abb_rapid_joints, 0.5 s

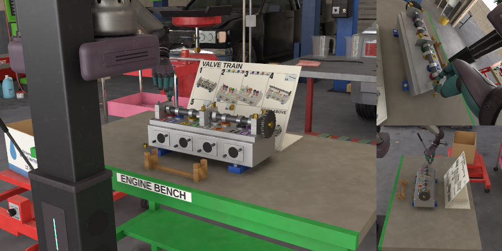R joints -53 77 -44 78 31 77 140, 464 146 175, 0 0 -100, -70 -71 1, 2, tips 16 35 124, 16 59 126, 6 45 62, -10 43 56, -22 42 51. Torso joints 907. Base. Camera -735 -825 499, 77 57 -27, 59 -81 -3
MoveAbsJ [-53.4,76.5,-44.1,77.5,30.9,77.1,140.2], vmax, fine, tool0;
g_MoveTo 2.0;
Set_thumb [15.6,35.0,123.9];
Set_index [16.0,58.6,125.6];
Set_middle [6.2,45.3,62.4];
Set_ring [-9.9,43.1,56.1];
Set_little [-21.7,41.6,50.6];
Set_torso [907.1];
Set_base [0.0,0.0,0.0];

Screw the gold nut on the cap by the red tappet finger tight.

MoveAbsJ [-58.0,74.9,-44.2,82.4,25.2,68.5,129.8], vmax, fine, tool0;
g_MoveTo 9.3;
Set_thumb [15.4,28.8,124.0];
Set_index [15.4,65.3,125.4];
Set_middle [6.2,45.3,63.4];
Set_ring [-10.0,42.7,57.0];
Set_little [-21.3,41.6,50.6];
